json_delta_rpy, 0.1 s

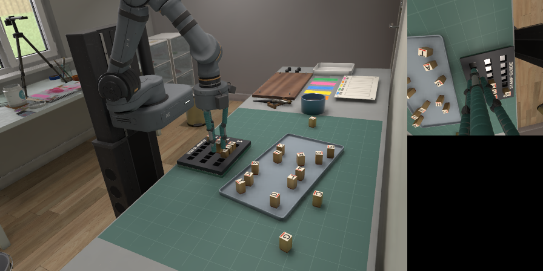R 366 -66 86, 1 -1 -100, -89 -45 0, 24. Base. Camera 791 -808 546, -48 76 -44, 87 48 -11

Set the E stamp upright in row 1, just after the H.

{"arm": {"position": {"x": -0.2, "y": -0.6, "z": -5.7}, "grip": 0.11}}
